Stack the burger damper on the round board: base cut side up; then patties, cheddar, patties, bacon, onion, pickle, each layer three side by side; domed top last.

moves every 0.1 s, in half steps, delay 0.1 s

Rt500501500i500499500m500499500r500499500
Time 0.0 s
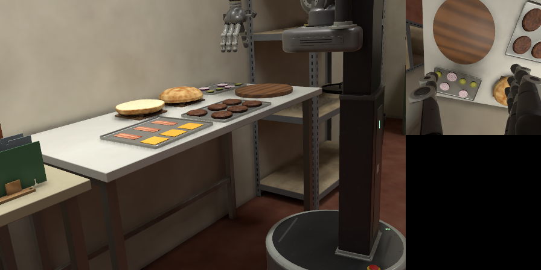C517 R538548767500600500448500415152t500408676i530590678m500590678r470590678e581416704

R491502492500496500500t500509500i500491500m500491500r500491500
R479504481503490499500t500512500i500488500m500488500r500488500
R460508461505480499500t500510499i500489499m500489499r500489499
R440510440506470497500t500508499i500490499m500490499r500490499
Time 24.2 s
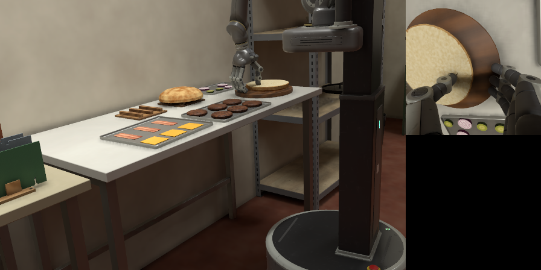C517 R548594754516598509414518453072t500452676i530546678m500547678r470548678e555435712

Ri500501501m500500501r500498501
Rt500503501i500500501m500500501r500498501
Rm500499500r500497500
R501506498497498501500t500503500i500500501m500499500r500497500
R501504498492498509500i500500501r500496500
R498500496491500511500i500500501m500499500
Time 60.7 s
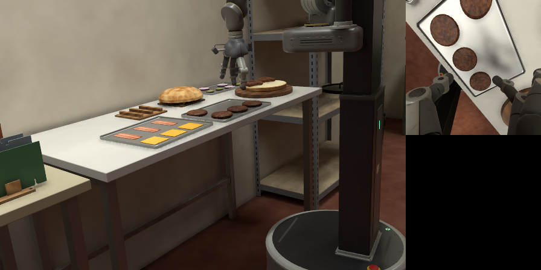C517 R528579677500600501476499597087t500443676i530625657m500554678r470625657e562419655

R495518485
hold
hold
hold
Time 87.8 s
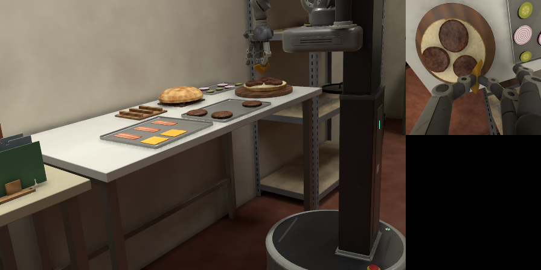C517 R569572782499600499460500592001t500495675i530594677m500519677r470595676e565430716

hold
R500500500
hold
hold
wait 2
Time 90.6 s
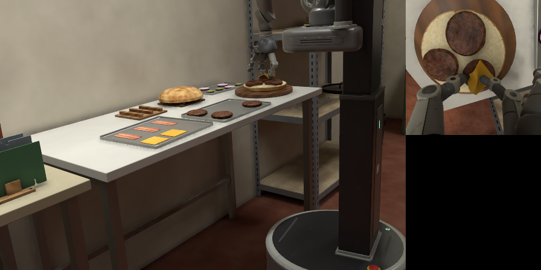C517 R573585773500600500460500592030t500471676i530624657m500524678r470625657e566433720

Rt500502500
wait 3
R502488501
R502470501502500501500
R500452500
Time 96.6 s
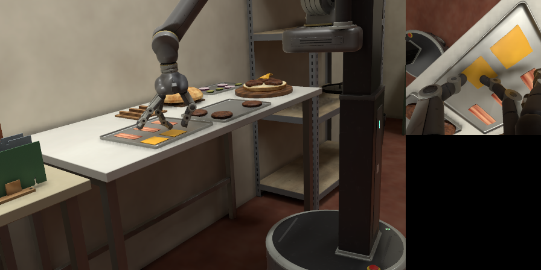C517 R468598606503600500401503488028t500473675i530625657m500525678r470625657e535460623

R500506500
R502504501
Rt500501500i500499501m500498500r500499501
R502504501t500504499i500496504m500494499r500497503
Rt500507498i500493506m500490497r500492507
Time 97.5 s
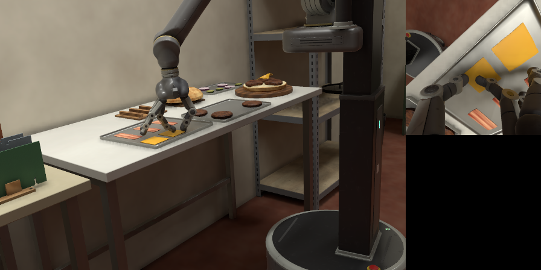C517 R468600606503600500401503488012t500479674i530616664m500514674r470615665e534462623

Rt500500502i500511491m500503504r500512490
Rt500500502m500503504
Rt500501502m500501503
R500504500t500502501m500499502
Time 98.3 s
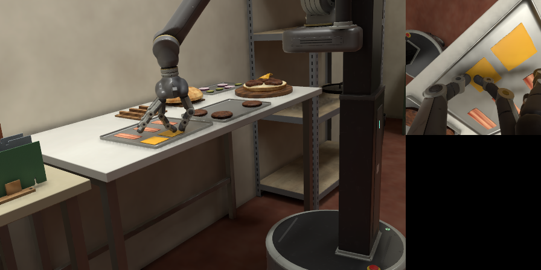C517 R468600606503600500401503488004t500483676i530624657m500510678r470624657e534461623

Rt500505500m500495500
R502504501t500506500m500494500
Rt500506500m500499500
Rt500506499
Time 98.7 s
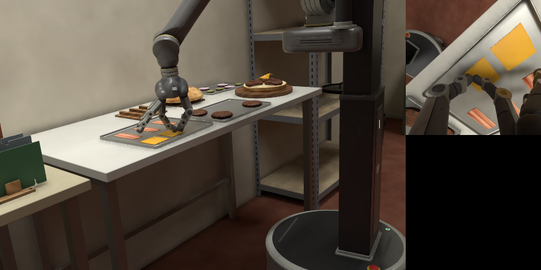C517 R468599606503600500401503488000t500487676i530624657m500507679r470624657e535461623

Rt500507499m500500499
Rt500504498i500499501m500493497r500499501
Rt500506497i500496504m500488496r500495505
Rt500508496i500493506m500484494r500493506
Ri500492506r500492506
R502502501i500492506r500492506
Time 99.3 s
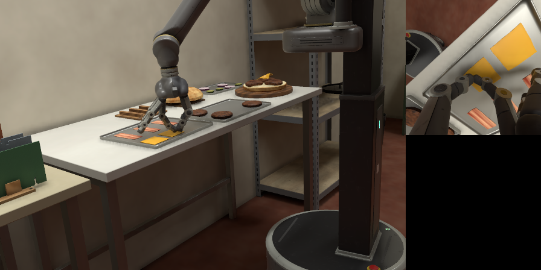C517 R468599606503600500401503488000t500490676i530621660m500508679r470620661e535461623

R502498501i500492506r500492506
R502494501i500492505m500485493r500492505
R500484500i500492505r500492505
R496466500500500504500i500492505r500492505
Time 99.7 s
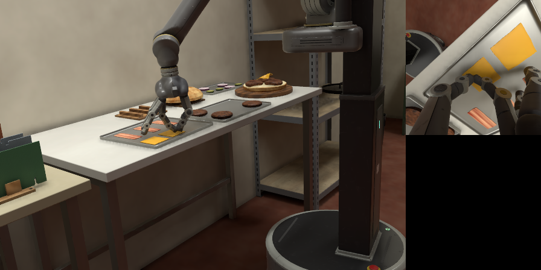C517 R468599606503600500401503488000t500490676i530611668m500508679r470610668e535461624

R490448501499500506500i500492505r500492505
R490430506i500492504r500492504
R496422516t500502499i500500499m500496498r500500499
R514434540i500510494r500511493
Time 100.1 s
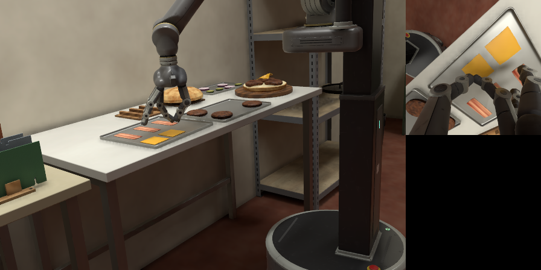C517 R466588607500600499401500488000t500490676i530601673m500508679r470600674e538453625

R533452567i500515491m500497498r500516490
R547474587500502500500t500502499i500514491r500515491
R552488594i500510494m500496498r500510493
R554494598t500503499i500505497m500495498r500504497
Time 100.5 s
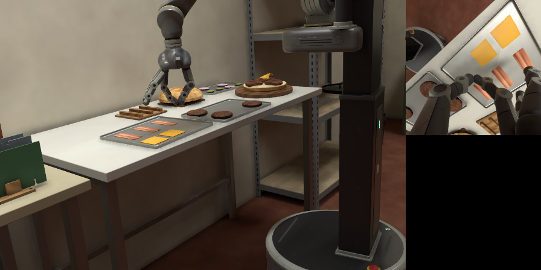C517 R472577620499600499401499488000t500489676i530614665m500509679r470615665e544440633

R553496600i500501500r500502498e520462541
R553496597501502498500r500503497e518466540
R553494597i500501499e519468548
R553494600i500501499
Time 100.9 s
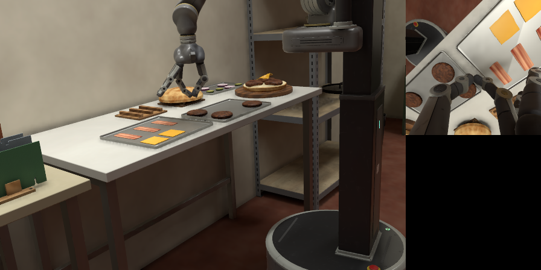C517 R484576642499600499401499489000t500489676i530619662m500509679r470616665e549431644

R553494600
R552494599t500502498
R553496597501502498500
R553496597
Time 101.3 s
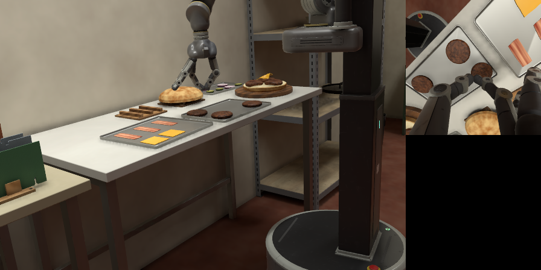C517 R496575664499600499401499489000t500489676i530617664m500509679r470614666e553425656

R553494600i500502499r500504496
R554494598501502498500t500503499i500501499m500495498r500504497
R553494597r500503497
R552496599i500498502
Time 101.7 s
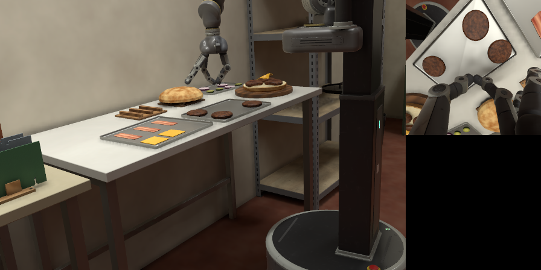C517 R508573685500600499400500490000t500489676i530617663m500509679r470614666e558420668

R552496599i500496503r500502498e516492544
R554494598500502500500i500497502e517492542
R553494597e520494546
R552494599i500498501
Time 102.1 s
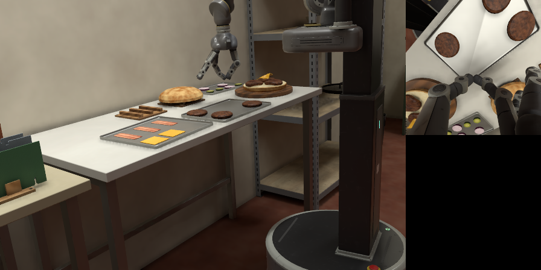C517 R520572707500600499400499491000t500489676i530614666m500508679r470612668e562418679

R553496597501502498500t500502499i500497502m500496498
R553496597i500497502
R553496597
R553494600
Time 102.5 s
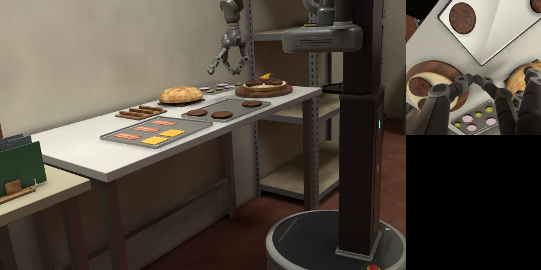C517 R532571729500600499400500492000t500489676i530612667m500508678r470612668e567418691

R553494600502502501500
R551494596
R546498584501502498500r500505496
R532506560
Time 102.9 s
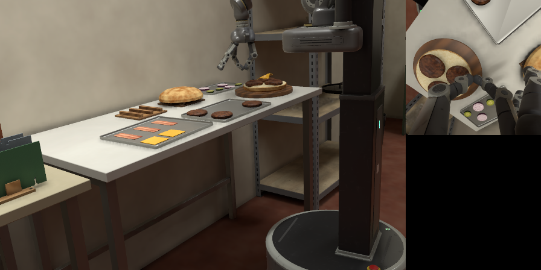C517 R544570751499600499400499493000t500489676i530611668m500508678r470612668e572420702

R519512536
R508508514
hold
Rm500497498
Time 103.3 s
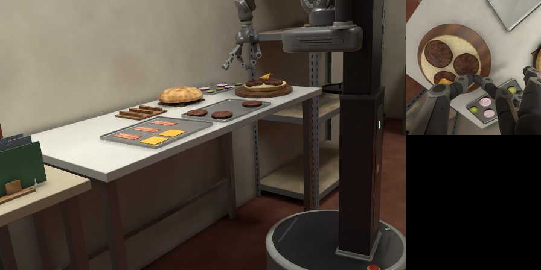C517 R549572760500600499400500493000t500489676i530611668m500508678r470612667e572422708

hold
R498498496t500501499r500505496
R492490486t500495500i500504497m500504500r500509493
R480484466t500486500i500510492m500513501
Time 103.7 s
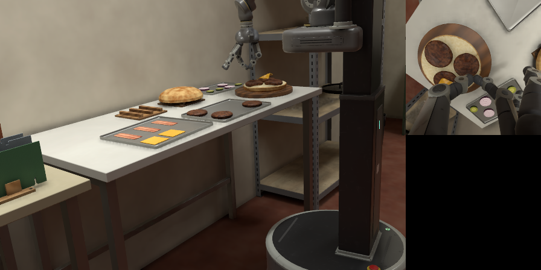C517 R549571760500600499400500493000t500489676i530611668m500509678r470612667e572422707

R466492434t500483500i500513490m500518501r500506495
R453502409m500514500r500505496e481488448
R445508395501498498500t500493500m500507500r500505495
R442508388
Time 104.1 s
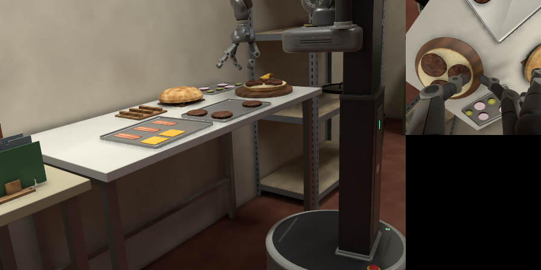C517 R542570747500600500400500494027t500474676i530624658m500524679r470620661e570419699

R442506388500498500500
R442506388t500501500m500499500
R442508388
R443508387498498499500
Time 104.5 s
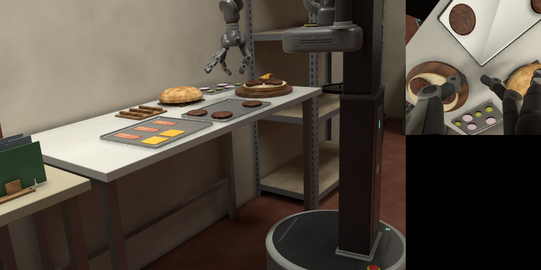C517 R528571722501600500400501492031t500472676i530625657m500526679r470624657e565418686

R443508387
R440506387500498500500t500501500
R440506387e475512435
R442506388e475516435
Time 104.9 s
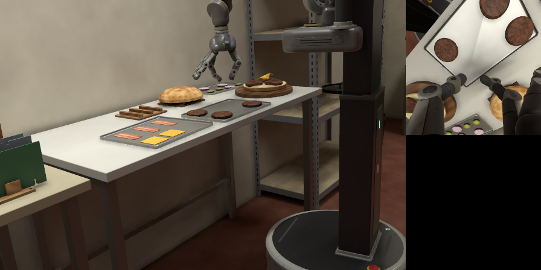C517 R515573697502600501400502491029t500473676i530625657m500525678r470624657e560419673

R442508388498498499500
R442508388
R442508388
R443506387499498502500
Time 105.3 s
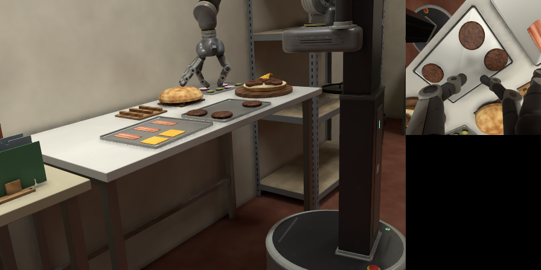C517 R502575672502600501400503490029t500473676i530625657m500525678r470625657e554423659

R442506388
R442506388500498500500
R442508388
R442508388e480542438
